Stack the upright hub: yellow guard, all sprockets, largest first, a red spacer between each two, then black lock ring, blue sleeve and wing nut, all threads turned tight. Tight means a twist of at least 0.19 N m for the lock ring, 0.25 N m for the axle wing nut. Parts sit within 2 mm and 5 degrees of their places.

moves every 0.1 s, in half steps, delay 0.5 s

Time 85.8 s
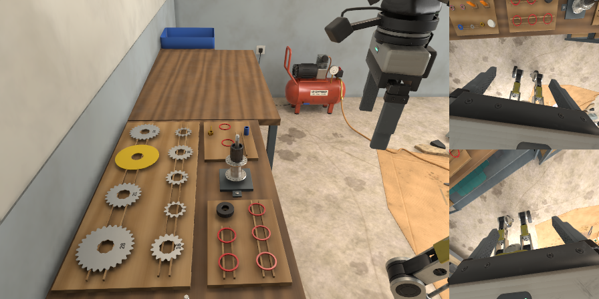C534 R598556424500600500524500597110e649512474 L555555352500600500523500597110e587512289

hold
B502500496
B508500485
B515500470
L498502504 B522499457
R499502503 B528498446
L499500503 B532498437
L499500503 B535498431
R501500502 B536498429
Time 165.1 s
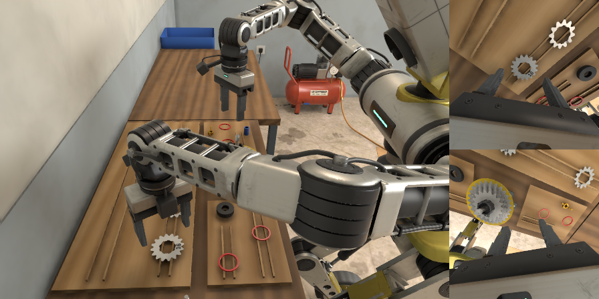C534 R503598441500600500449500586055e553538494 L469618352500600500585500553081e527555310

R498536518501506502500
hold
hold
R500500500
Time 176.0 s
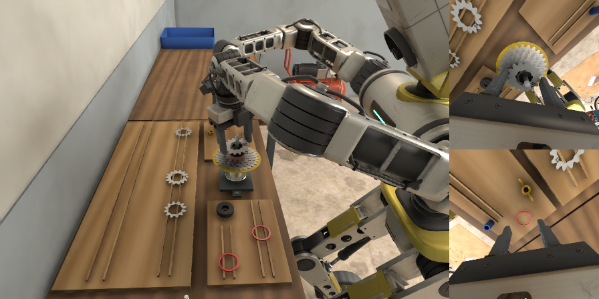C534 R499620482500600499411500546054e564558512 L507605412512599507583487554066e525546341

L499508498
L499514498500500500500
L500518500
L500512500
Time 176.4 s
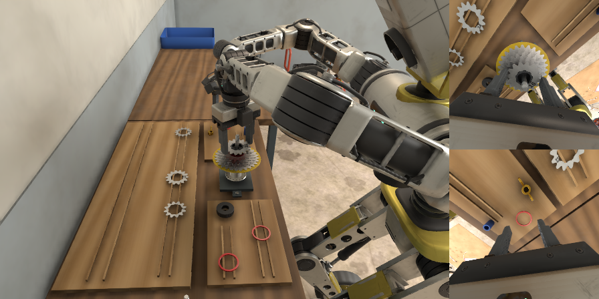C534 R499620482500600499411500546054e564558512 L507606412503600501584497554066e527542344

hold
hold
R500524500 L500502500500500500515
R503546501
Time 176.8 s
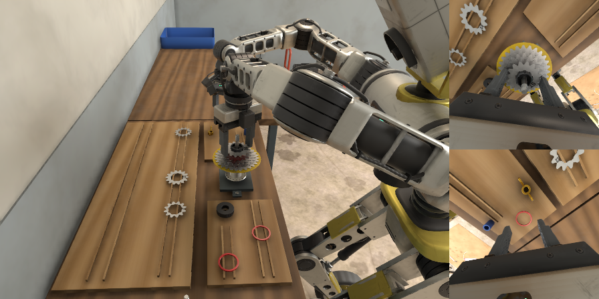C534 R499620482500600499411500546054e564558512 L507609412501600500584500554066e527543344

R503552501 L500500500
R501546502 L500496500
R500528500 L500478500
R500510500500500500476 L499456498
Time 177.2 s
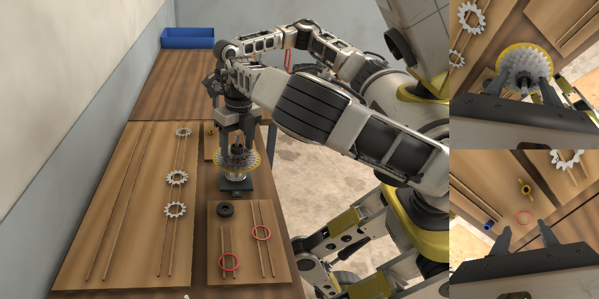C534 R499620482500600499411500546054e564559512 L507610412500600500584500554069e527543344

L499432491
L498422479500502500500e517464482
L496444447500510500500e513470451
L493476413500516500500e508486418
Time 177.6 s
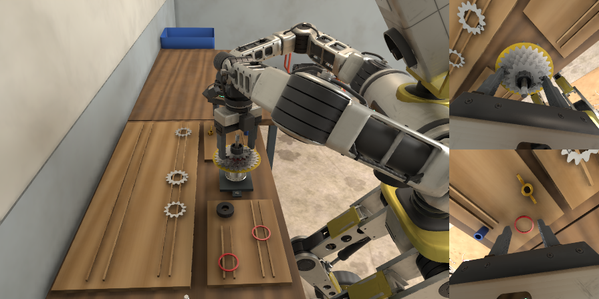C534 R499631482500600499411501546054e563562512 L507608412500600500584500554081e527542344

L490494396500518500500e508498403
R500498500 L490500396500520500500e510506404
R500482500 L491508397497520499500e514514409
R499458496 L491518397497518499474e517520414
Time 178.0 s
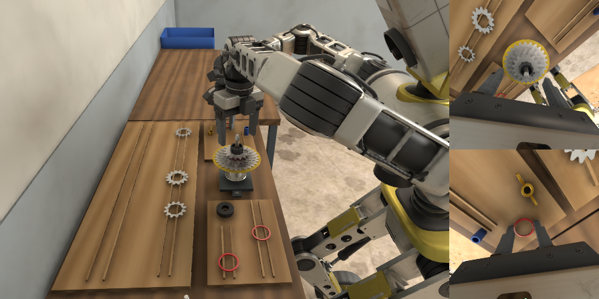C534 R499631482500600499411500546040e563562512 L506594406500600500586500551081e530536338

R501436480 L492532402500514500500e521524416
R505424461 L493544406500512500500e523530422
R508430440e486464483 L491554412500510500500e523536429
R506442423 L492562416500508500500e523538437
